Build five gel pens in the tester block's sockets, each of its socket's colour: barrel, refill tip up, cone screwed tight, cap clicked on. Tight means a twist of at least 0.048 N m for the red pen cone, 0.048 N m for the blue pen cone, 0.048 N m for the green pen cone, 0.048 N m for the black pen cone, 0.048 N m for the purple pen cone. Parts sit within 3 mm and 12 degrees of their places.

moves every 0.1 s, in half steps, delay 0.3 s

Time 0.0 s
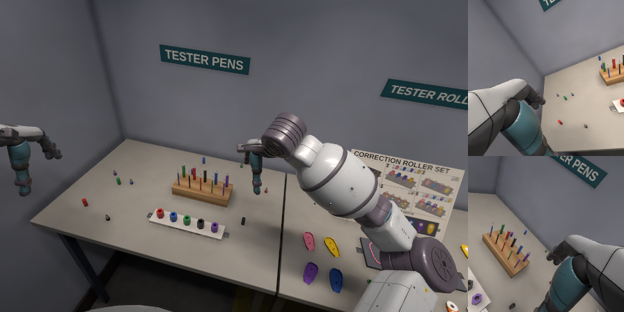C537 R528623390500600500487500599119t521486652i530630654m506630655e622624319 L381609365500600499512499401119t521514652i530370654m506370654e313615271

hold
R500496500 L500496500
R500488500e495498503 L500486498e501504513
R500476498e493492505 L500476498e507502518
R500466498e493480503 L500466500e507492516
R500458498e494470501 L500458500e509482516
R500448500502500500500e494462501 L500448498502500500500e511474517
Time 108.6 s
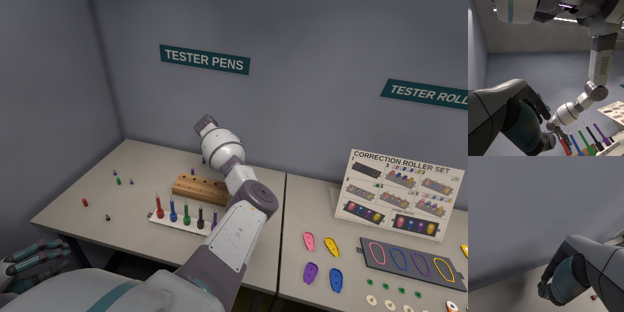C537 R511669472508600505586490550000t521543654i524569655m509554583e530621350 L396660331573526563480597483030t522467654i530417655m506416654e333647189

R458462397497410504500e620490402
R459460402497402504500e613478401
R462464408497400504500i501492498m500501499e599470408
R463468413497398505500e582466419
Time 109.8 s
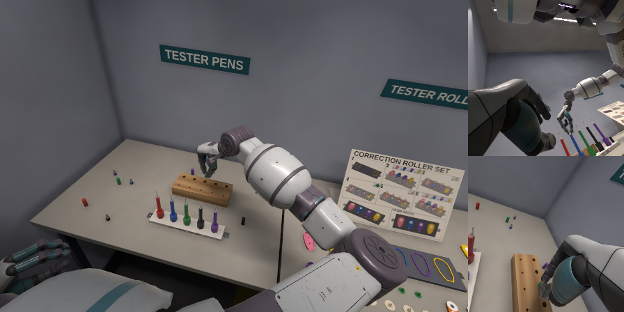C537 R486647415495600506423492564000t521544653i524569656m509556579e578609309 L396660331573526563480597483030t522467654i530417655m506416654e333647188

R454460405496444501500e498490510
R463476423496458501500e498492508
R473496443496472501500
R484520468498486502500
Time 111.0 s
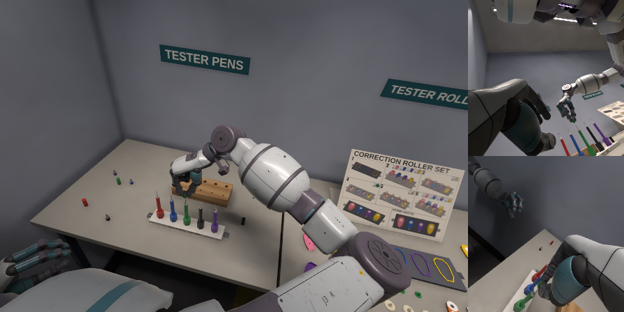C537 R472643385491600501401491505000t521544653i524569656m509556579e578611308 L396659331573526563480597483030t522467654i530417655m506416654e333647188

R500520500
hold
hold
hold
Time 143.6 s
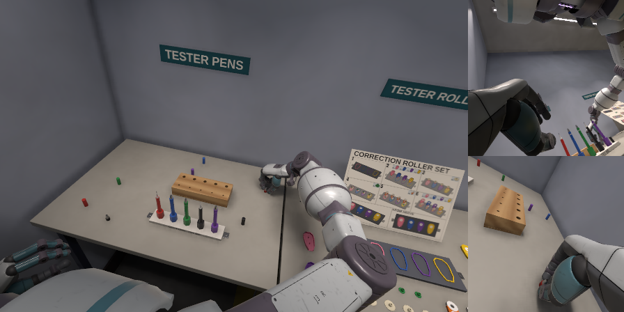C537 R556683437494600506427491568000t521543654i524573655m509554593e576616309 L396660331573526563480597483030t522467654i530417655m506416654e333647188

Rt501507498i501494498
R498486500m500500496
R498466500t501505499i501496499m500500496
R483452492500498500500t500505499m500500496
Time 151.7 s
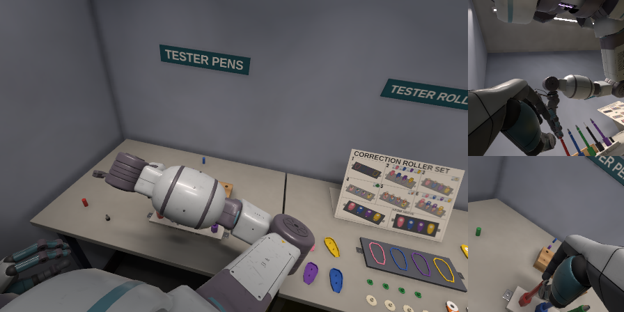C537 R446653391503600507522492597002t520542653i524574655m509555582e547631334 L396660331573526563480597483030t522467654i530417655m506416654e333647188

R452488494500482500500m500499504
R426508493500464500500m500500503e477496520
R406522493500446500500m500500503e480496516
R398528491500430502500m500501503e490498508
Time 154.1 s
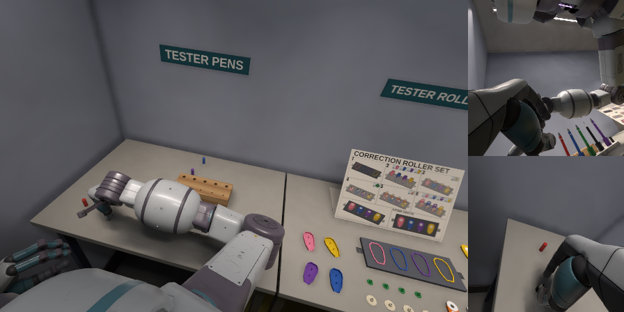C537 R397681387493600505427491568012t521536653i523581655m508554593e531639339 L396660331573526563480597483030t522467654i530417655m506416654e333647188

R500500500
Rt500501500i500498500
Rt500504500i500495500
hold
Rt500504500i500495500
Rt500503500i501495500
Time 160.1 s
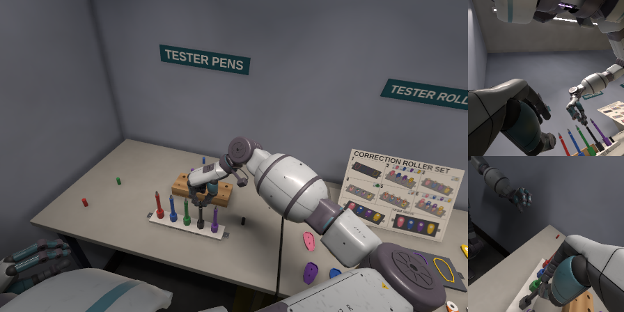C537 R486651382492600498400492505000t521543653i524569655m509555579e585606298 L396660331573526563480597483030t522467654i530417655m506416654e333647188

R500502500500522500500
R500502500500544500500e523484460
R502502498500558500500
R502502498500566500500
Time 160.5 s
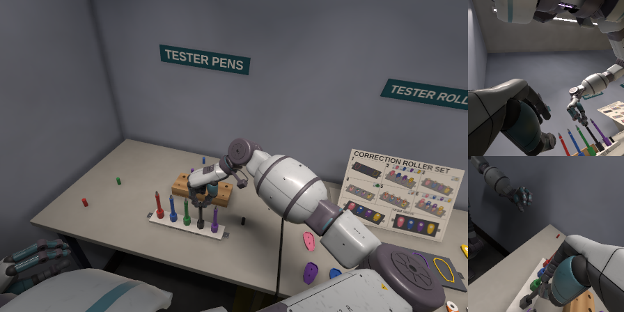C537 R485651382492600498401492507000t521543653i524569655m509555579e585606297 L396660331573526563480597483030t522467654i530417655m506416654e333647188

R500502498502570500500
R498502498502568500500
R500502500502566500500
R500504500502568500500
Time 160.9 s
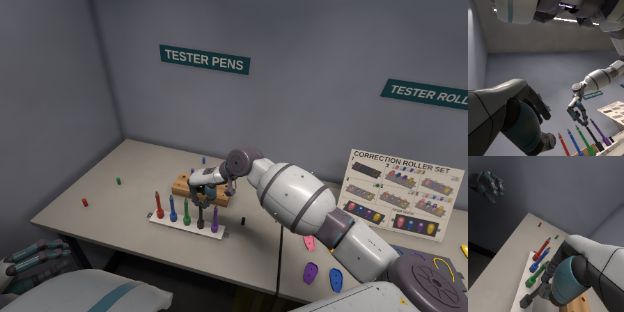C537 R486652382492600501414493550000t520543653i524568655m509555579e590602287 L396659331573526563480597483030t522467654i530417655m506416654e333647188

R500502500500570498500
R498502500500572498500
R498502500502576498500
R500502502502586498500
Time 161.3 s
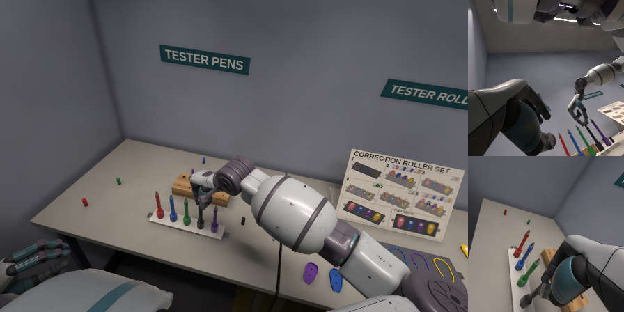C537 R486652382494600505449493585000t520544653i524568655m509555579e591604284 L396660331573526563480597483030t522467654i530417655m506416654e333647188

R500502502502590498500
R498500502500576498500
R498500500500556498500e456534566
R498502500501530496500
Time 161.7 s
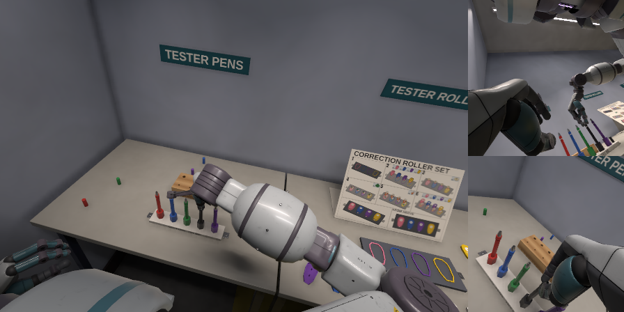C537 R486652382497600507506493600000t520543653i524568655m509555579e584614294 L396659331573526563480597483030t522467654i530417655m506416654e333647188

hold
R500500498498502498500
Rt503507498i501495498m500501500
Rt503505499i501497499m500500502
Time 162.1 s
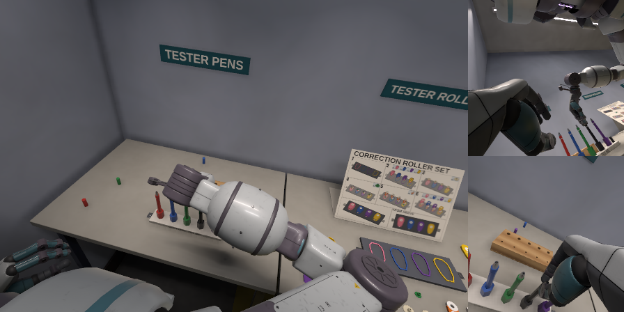C537 R486652382500600508538492592000t520543653i524568655m509555579e578619303 L396660331573526563480597483030t522467654i530417655m506416654e333647188

Rt502503499i500498499
Rt500501500i500499500m500499500
Rt499500500i500499500
Rt499499500i500499500
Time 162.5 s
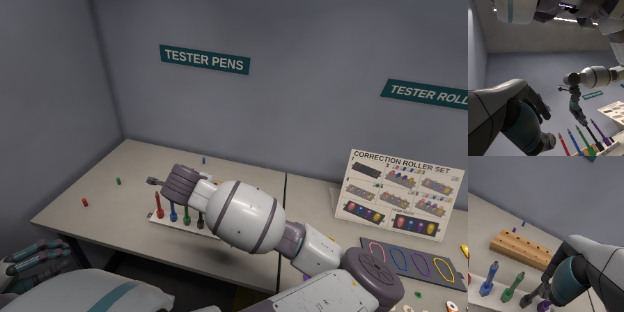C537 R486652382501600508539492592000t521543653i525569655m509555580e578619303 L396660331573526563480597483030t522467654i530417655m506416654e333647188

Rt500499500i500500499
Rt500499500i500501500
R502496500t500497500i499504500
R502478500t501493500i499510500m500500502
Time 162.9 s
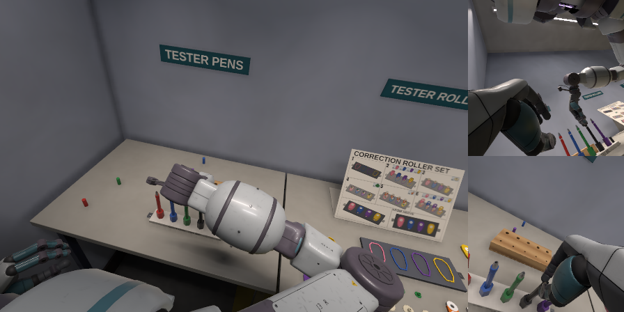C537 R486652382501600508539492592000t520542653i524570656m509555580e578619304 L396660331573526563480597483030t522467654i530417655m506416654e333647188

R500460500t501492499i499511499m500499506
R500454502t501496500i499507500m500500505
R500462502t501500500m500500508
R500478500m500500506
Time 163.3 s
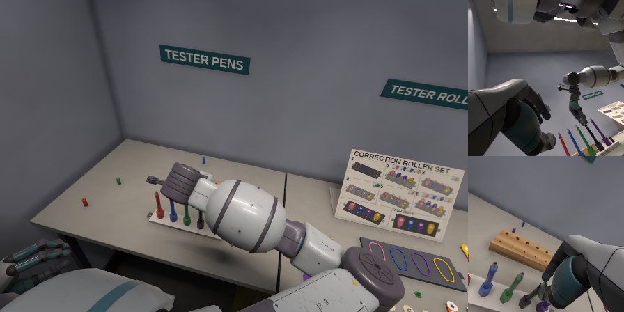C537 R486648382501600508539492592008t520537653i524576655m509555581e578617305 L396660331573526563480597483030t522467654i530417655m506416654e333647188

Rm500500506
R500500500
Rm500500503
hold
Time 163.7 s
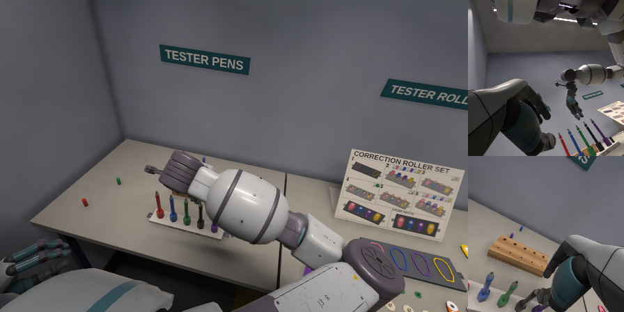C537 R486642382501600508539492592012t521535653i523581655m509554590e578616306 L396660331573526563480597483030t522467654i530417655m506416654e333647188

Rt500494502i500508502m499501507
Rt499478503i501522502m498509530
Rt500465501i504535500m498538553
Rt501463498i509537498m500564551
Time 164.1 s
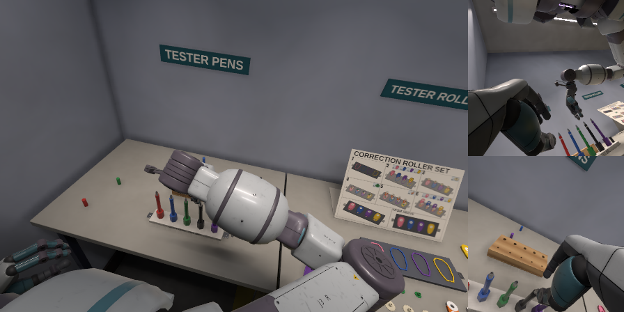C537 R486642382501600508539492592014t521534654i523583656m509554594e578616306 L396660331573526563480597483030t522467654i530417655m506416654e333647188

Rt501471496i509524497m500559528
Ri506513497m503539507
Ri503506499m502518500
hold
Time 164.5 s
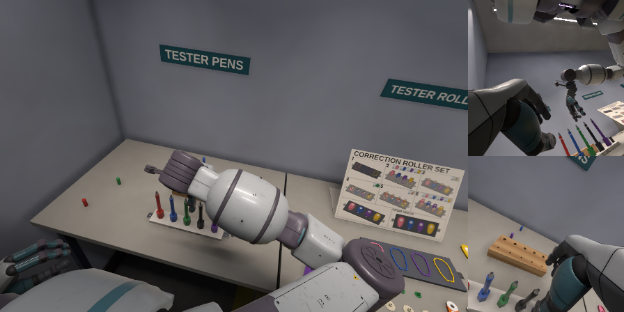C537 R486642382501600508539492592104t522493654i531624655m507612654e578616306 L396660331573526563480597483030t522467654i530417655m506416654e333647188

hold
hold
Rm500501500
hold
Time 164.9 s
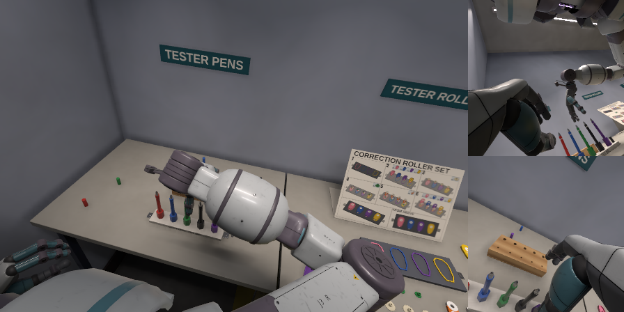C537 R486642382501600508539492592119t522487652i534630653m509630654e578616306 L396660331573526563480597483030t522467654i530417655m506416654e333647188

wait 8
R502480500500498500500t499508501i500493501m500496500e504484503
R504464499500490500500t499511501i500490501m500493500e513470495
R511468498498456502500t500513501i500488501m500490500
R517486495496422501500t500511500i500490500m500490500
R522496494496412501500t500511500i500490500m500489500
R519500498498414502500t500510500i500490500m500489500
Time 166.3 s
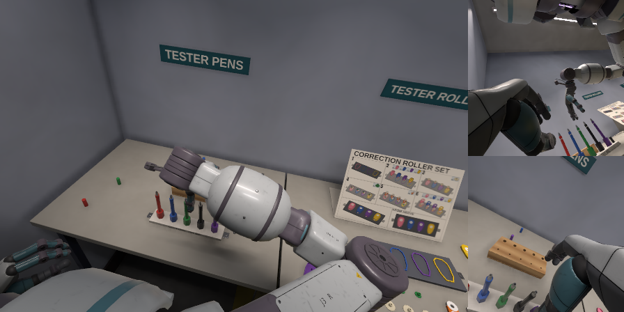C537 R486637382501600508531493595107t521496653i534621655m509625654e582610302 L396660331573526563480597483030t522467654i530417655m506416654e333647188

R512504500498418502500t500511500i500489500m500489500e529460439
R510504502498422502500t500511500i500489500m500490500e520460463
R508504502498426502500t500510500i500489500m500489500e509476486
R508506500496426501500t500509500i500489500m500489500
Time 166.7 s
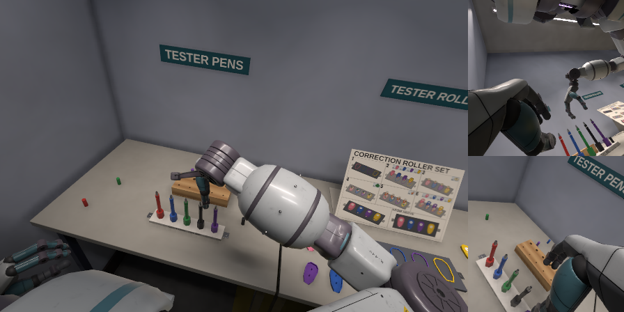C537 R490636381499600503468496595080t521509653i534608655m509611654e591602285 L396659331573526563480597483030t522467654i530417655m506416654e333647188

R508504500496426501500t500508500i500489500m500489500
R508504502496422499500t500508500i500489500m500489500
R506506501498414498500t500509500i500490500m500489500
R504506499499408496500t500509500i500494500m500489500
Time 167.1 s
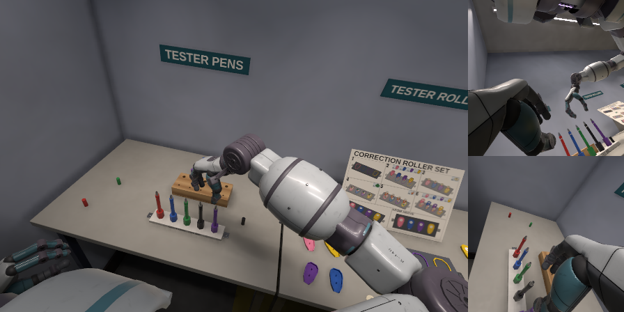C537 R492637380498600500422498563054t521521653i534594655m509597654e591599286 L396659331573526563480597483030t522467654i530417655m506416654e333647188

R504504499497406495500t500504500i500495500m500495500
R504504499497404495500t500504500m500496500e457508587
R504506499499404496500t500501500m500499500e458494585
R505504497501406494500t500505499i500497499m500497499e459486579
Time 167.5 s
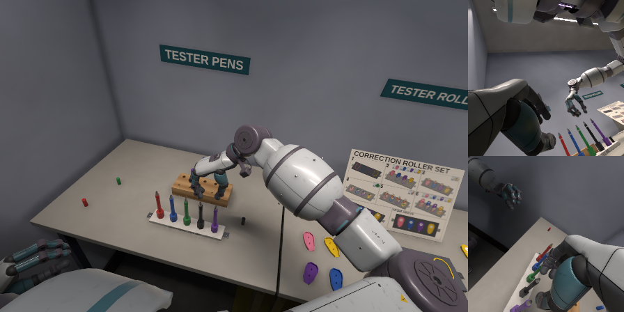C537 R493638380501600500400501503031t521532653i534583655m509583655e585603299 L396660331573526563480597483030t522467654i530417655m506416654e333647188

R505504495501406494500t500502500i500500499m500499500
R507504497501404494500i500501500e459482569
R506506499503404495500e471440561
R509504498503404496500e479396553
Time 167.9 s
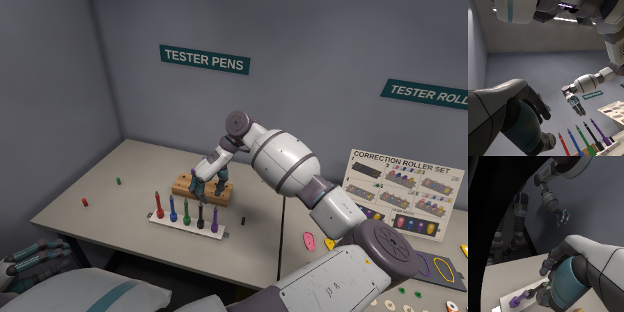C537 R495639380502600503422504437025t521535653i534579654m509581654e576602315 L396660331573526563480597483030t522467654i530417655m506416654e333647188

R511506496503406496500e480376545
R511508496505406497500e478370536
R511512496504404499500e476370528
R511516498502412498500e473382521
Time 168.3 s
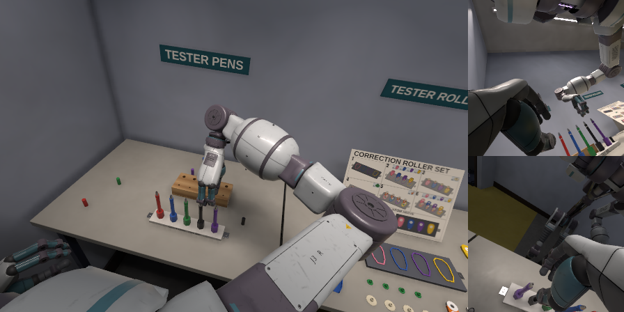C537 R496640380500600507483507402025t521535653i534581655m509581655e572584326 L396659331573526563480597483030t522467654i530417655m506416654e333647188

R511532498500442498500e481442514
R506542499500472500500e495494505
R504548499e499518504
R504540501e497516505
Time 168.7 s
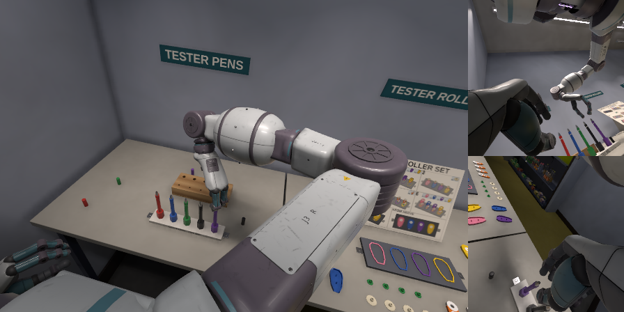C537 R498644379495599509547510412025t521535653i534581655m509581655e567562331 L396660331573526563480597483030t522467654i530417655m506416654e333647188

R500524500
hold
hold
R500500498
